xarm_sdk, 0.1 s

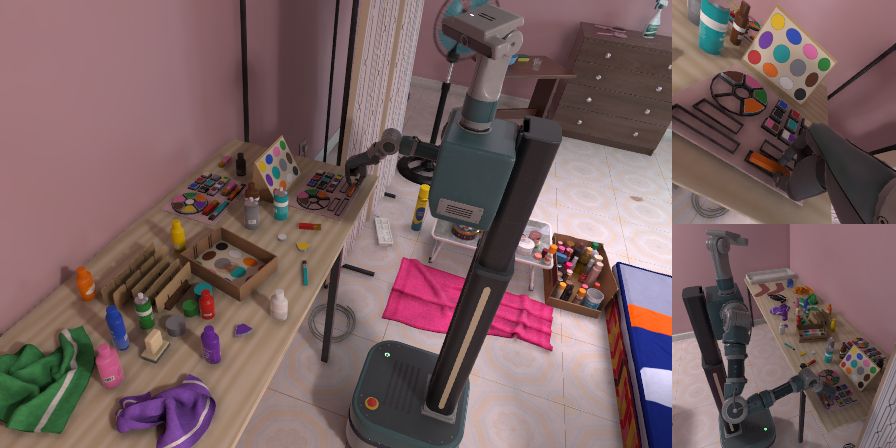R 404 -367 32, 0 1 -100, 100 -4 0, 1, tips 14 35 124, 16 58 126, 7 45 64, -11 42 58, -22 41 52. Base. Camera 63 1080 988, 21 -76 -61, -94 -32 9
arm.set_servo_cartesian([403.6, -366.7, 32.1, 179.9, -0.4, 87.8])
arm.set_gripper_position(12)
arm.move_thumb(13.8, 35.1, 123.8)
arm.move_index(15.7, 57.9, 126.0)
arm.move_middle(6.8, 44.9, 64.4)
arm.move_ring(-10.5, 42.3, 57.6)
arm.move_little(-21.9, 41.1, 52.1)
base.move(0.0, 0.0, 0.0)

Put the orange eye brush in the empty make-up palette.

arm.set_servo_cartesian([404.9, -366.2, 28.9, 180.0, -0.4, 87.7])
arm.set_gripper_position(5)
arm.move_thumb(14.3, 41.1, 122.0)
arm.move_index(16.7, 51.0, 123.9)
arm.move_middle(6.7, 45.0, 64.4)
arm.move_ring(-10.7, 42.5, 57.6)
arm.move_little(-21.2, 40.2, 52.6)
base.move(0.0, 0.2, 0.0)
